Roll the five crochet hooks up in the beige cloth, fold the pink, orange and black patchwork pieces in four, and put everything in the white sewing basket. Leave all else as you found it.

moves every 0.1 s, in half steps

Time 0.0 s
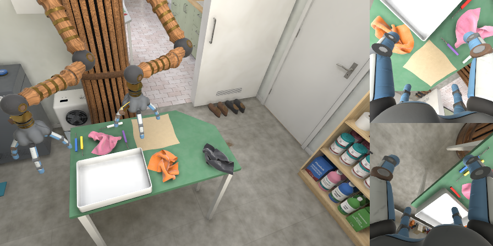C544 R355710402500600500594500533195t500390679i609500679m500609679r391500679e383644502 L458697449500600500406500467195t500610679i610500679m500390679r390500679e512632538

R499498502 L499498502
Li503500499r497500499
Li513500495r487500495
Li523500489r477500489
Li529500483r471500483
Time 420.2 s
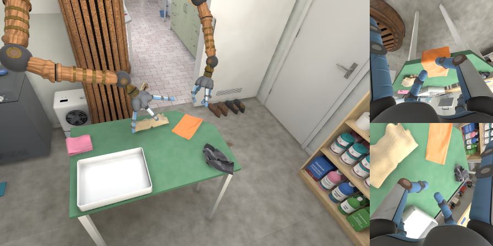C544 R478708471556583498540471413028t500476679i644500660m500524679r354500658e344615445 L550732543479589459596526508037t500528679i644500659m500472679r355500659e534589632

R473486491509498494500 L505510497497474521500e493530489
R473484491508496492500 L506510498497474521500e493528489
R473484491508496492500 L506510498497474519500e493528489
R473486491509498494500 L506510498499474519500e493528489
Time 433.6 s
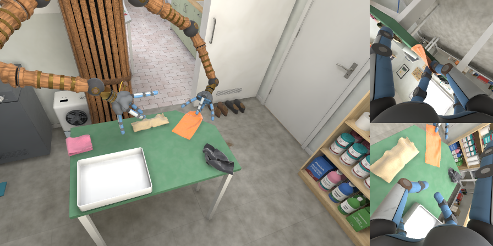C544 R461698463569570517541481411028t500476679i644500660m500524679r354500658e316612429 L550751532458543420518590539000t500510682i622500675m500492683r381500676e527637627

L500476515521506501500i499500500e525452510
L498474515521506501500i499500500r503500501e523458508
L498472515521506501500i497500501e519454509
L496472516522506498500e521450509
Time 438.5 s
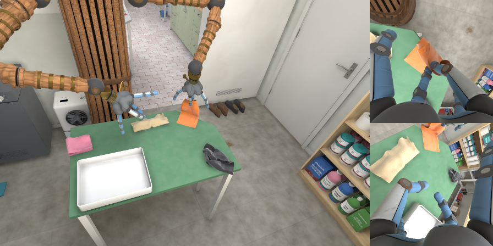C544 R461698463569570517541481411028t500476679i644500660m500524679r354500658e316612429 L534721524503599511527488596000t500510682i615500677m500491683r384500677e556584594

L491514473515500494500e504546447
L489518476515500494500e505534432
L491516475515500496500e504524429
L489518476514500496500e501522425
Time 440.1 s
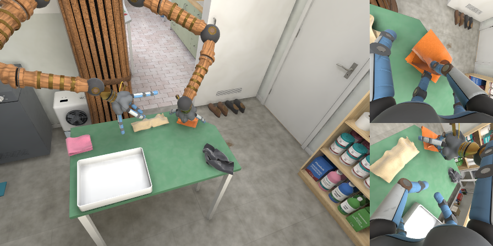C544 R461698463569570517541481411028t500476679i644500660m500524679r354500658e316612429 L529740506514585551522447582000t500510682i615500677m500491683r384500677e548613545

L497508495506502498500
L498502499501500498500
hold
hold
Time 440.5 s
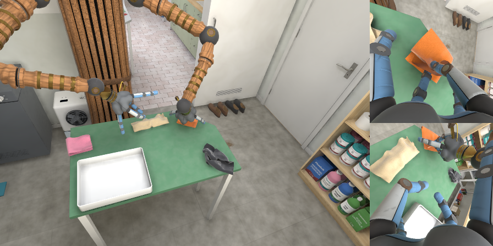C544 R461698463569570517541481411028t500476679i644500660m500524679r354500658e316612429 L529741506515583553522444580000t500510682i615500677m500491683r384500677e547615543

L496498501500500500500
hold
hold
L498498501500502500500
L498500499502504499500
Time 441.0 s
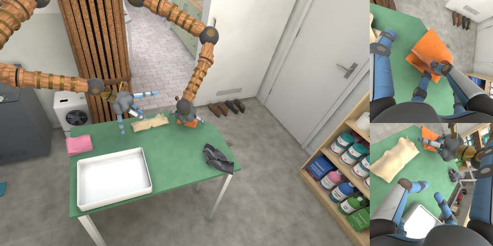C544 R461698463569570517541481411028t500476679i644500660m500524679r354500658e316612429 L529741505516583554523444580000t500510682i615500677m500491683r384500677e547615542

L495502497503506497500
L495504497505510497500
L495504495505512497500
L495506495505512497500e485522481
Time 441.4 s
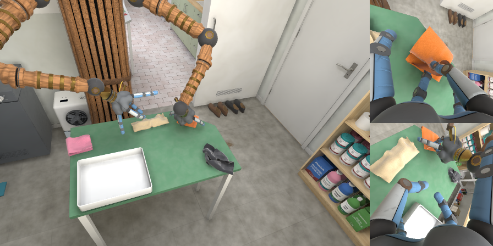C544 R461698463569570517541481411028t500476679i644500660m500524679r354500658e316612429 L528742504522581555528441576000t500510682i615500677m500491683r384500677e545616538

L495506495507512496500e484528486
L495506497508510498500e483528484
L495506495506512498500
L495506495505512497500
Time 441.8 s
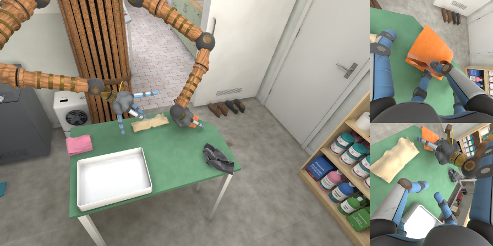C544 R461698463569570517541481411028t500476679i644500660m500524679r354500658e316612429 L528744503528577557533437570000t500510682i615500677m500491683r384500677e542621535

L493506496505512497500
L493504496505510497500
L495502497503508497500
L498502499
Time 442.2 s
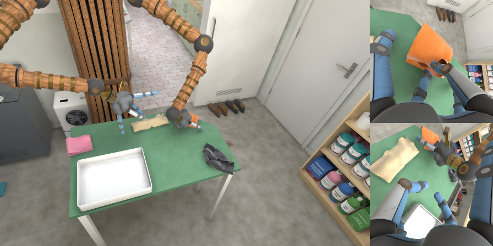C544 R461698463569570517541481411028t500476679i644500660m500524679r354500658e316612429 L527745502533575558536434565000t500510682i615500677m500491683r384500677e539622531

L498500501502502499500
hold
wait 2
Lt500486490i508500497m500522487r492500496
Lt500502496i516500491m500502495r483500491
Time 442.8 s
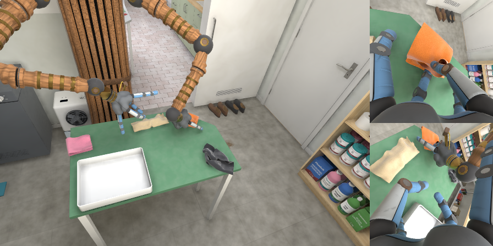C544 R461698463569570517541481411028t500476679i644500660m500524679r354500658e316612429 L527745502533574558537433565000t500510682i616500677m500491683r384500677e539622530

Lt500511498i522500487m500489496r477500487
Lt500512498m500484496r480500487
Lt500512499i513500491m500483497r486500489
Lt500504500i509500493m500491500r491500492
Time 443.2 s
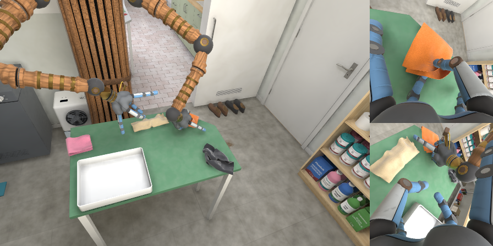C544 R461698463569570517541481411028t500476679i644500660m500524679r354500658e316612429 L527745502533574558537433565022t500521678i638500664m500480678r359500662e539622530

Li508500494m500498501
hold
Lr499500499
L497496503
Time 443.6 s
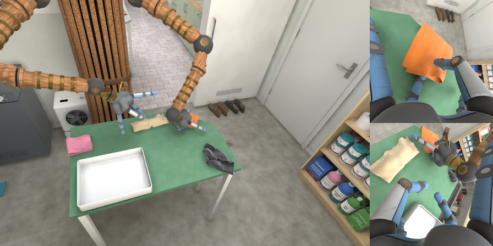C544 R461698463569570517541481411028t500476679i644500660m500524679r354500658e316612429 L527745502533574558537433565025t500522679i646500657m500478679r354500657e539622530

hold
L499494502
L499494504
L499494504
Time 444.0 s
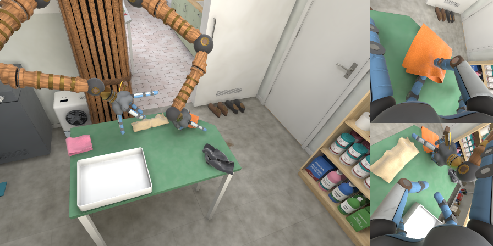C544 R461698463569570517541481411028t500476679i644500660m500524679r354500658e316612429 L527745502533574558537433565025t500522679i646500657m500478679r354500657e539622531

hold
L499494502
L497494503
L497494503
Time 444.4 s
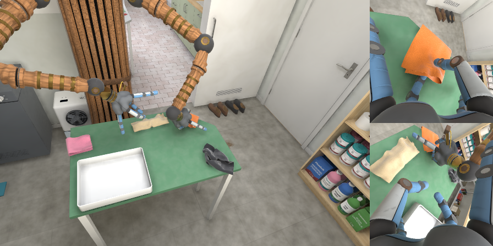C544 R461698463569570517541481411028t500476679i644500660m500524679r354500658e316612429 L528744503533574558537433565025t500522679i646500657m500478679r354500657e540621531

L496494499
L495494491
L493494483
L490496480
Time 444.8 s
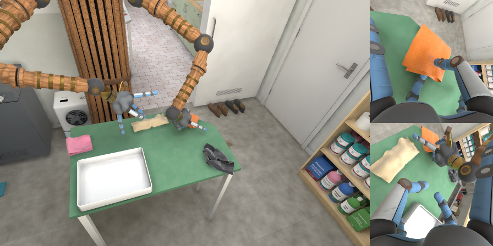C544 R461698463569570517541481411028t500476679i644500660m500524679r354500658e316612429 L527743501533574558537433565025t500522679i646500657m500478679r354500657e539621530

L489496476
L491494475
L492492479498500501500
L493490483494498502500
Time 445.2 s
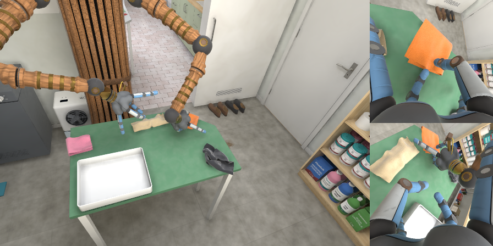C544 R461698463569570517541481411028t500476679i644500660m500524679r354500658e316612429 L525742495533575558537433565025t500522679i646500657m500478679r354500657e537622527

L495486489491496505500
L497480497488494508500
L499476502484492509500
L502474506482492509500
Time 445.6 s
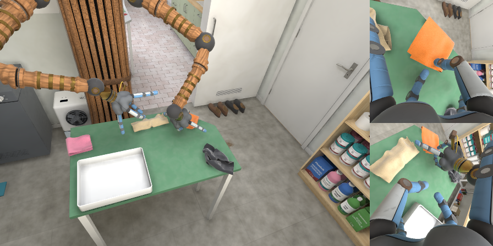C544 R461698463569570517541481411028t500476679i644500660m500524679r354500658e316612429 L525740494528580553537440571025t500522679i646500657m500478679r354500657e541619533

L502472508480492510500
L502474508480492512500e529474552
L502474506482492511500e524478551
L502474506482492511500e521484554
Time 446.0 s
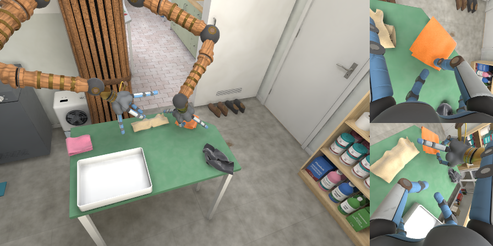C544 R461698463569570517541481411028t500476679i644500660m500524679r354500658e316612429 L526734494518590541536455582025t500522679i646500657m500478679r354500657e548613545

L500476506482492509500
L502478506484492509500
L499484504489494507500
L499488502493496504500
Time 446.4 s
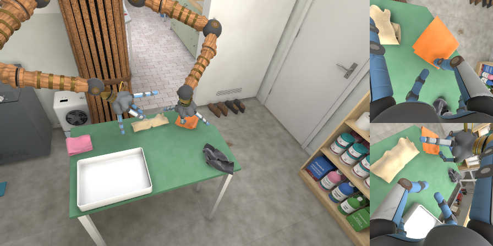C544 R461698464569570517541481411028t500476679i644500660m500524679r354500658e316612429 L526730495510595531534467588025t500522679i646500657m500478679r354500657e552610557

hold
L498498501498500501500
hold
L497498503
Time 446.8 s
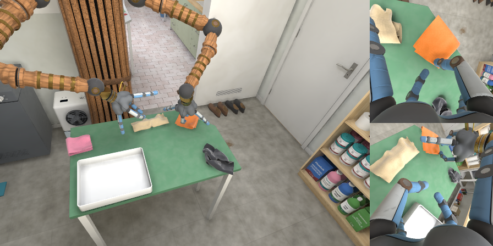C544 R461698463569570517541481411028t500476679i644500660m500524679r354500658e316612429 L526729495509595529534470589025t500522679i646500657m500478679r354500657e552610559

Lt500503500m500497500
L501494498498500501500
L508490490496498501500t500502500
L517482479492496502500
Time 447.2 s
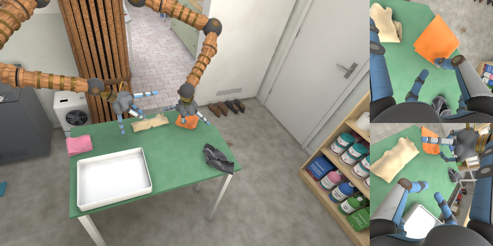C544 R461698463569570517541481411028t500476679i644500660m500524679r354500658e316612429 L527729494508596528533471590030t500525679i646500657m500475679r354500657e552610560

L523478469490496501500
L527474464488496501500
L529472463486494502500
L531470463486494502500e504488507
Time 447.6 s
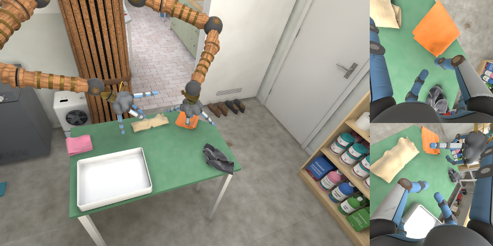C544 R461698463569570517541481411028t500476679i644500660m500524679r354500658e316612429 L533724486506598520530479593030t500525679i646500657m500475679r354500657e553608562

L531470463486494502500e503490503
L531472461486496502500e503490503
L531476463486496502500
L535478462485496500500
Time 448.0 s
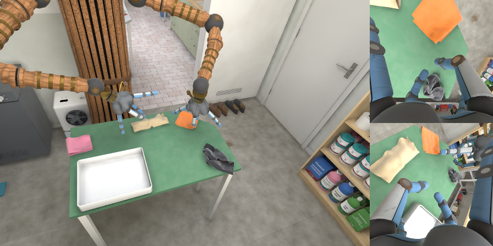C544 R461698463569570517541481411028t500476679i644500660m500524679r354500658e316612429 L539719478504599511528488595030t500525679i646500657m500475679r354500657e554605564

L536482463485498498500
L538486465485500498500
L541488466485500498500
L541488466487500497500e499500496
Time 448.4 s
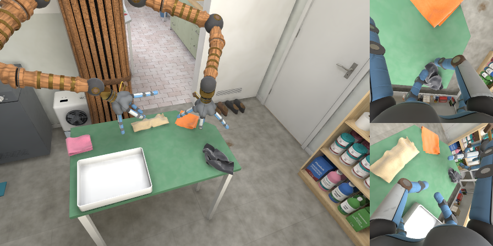C544 R461698463569570517541481411028t500476679i644500660m500524679r354500658e316612429 L548716469504600501526498596030t500525679i646500657m500475679r354500657e554606566

L540488464486500495500e499498490
L538488465486500495500
L533490470487500497500
L525492479489500499500
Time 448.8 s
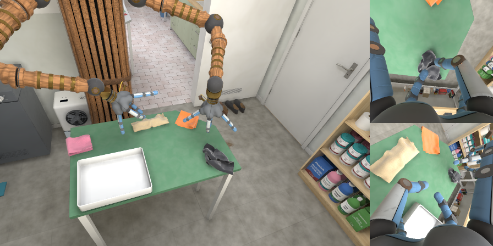C544 R461698463569570517541481411028t500476679i644500660m500524679r354500658e316612429 L557714461506599492526506596030t500525679i646500657m500475679r354500657e554606565

L513494488493500498500
L505496495
hold
hold
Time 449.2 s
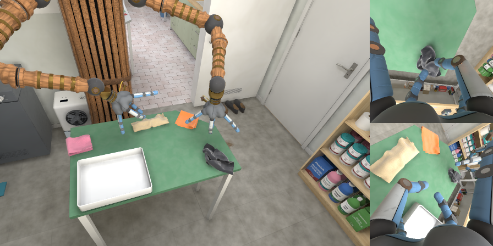C544 R461698463569570517541481411028t500476679i644500660m500524679r354500658e316612429 L561713458507599488526510596030t500525679i646500657m500475679r354500657e554606565

hold
L499502502498502501500t500498499m500503499
L499508504495504503500t500493497i498500502m500510496r504500503
L502516506491508506500t500498499i499500500m500503499r500500501
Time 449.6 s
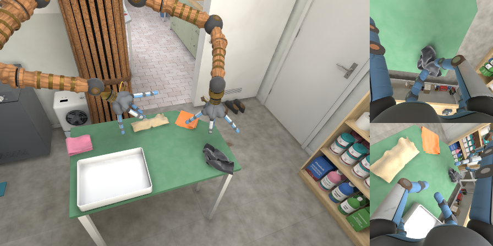C544 R461698463569570517541481411028t500476679i644500660m500524679r354500658e316612429 L561714458507599487527511596028t500524678i646500657m500476679r354500657e554608567

L502524508489510507500t500494497i497500502m500509495r504500504
L505530509488512509500t500503502i502500498m500496502r498500499
L505532509486514510500e490534525
L504532507484512510500i505500496r498500498e489536522
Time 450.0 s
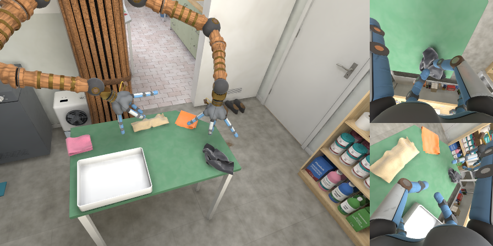C544 R461698463569570517541481411028t500476679i644500660m500524679r354500658e316612429 L562721459497597477535522591022t500522678i642500661m500480677r355500658e552614573

L504532507484512510500i505500496
L504532507484512510500i503500497
L506532509486512510500r497500497
L505532509486514510500
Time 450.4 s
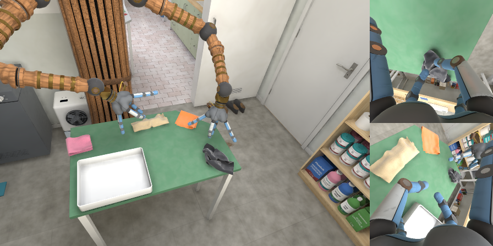C544 R461698463569570517541481411028t500476679i644500660m500524679r354500658e316612429 L563727460488594468540534585026t500523679i645500659m500477679r357500660e549623578

L505534509486512510500i503500497
L502532506488510508500
L501526502489508507500
L498522499493506504500e488522487
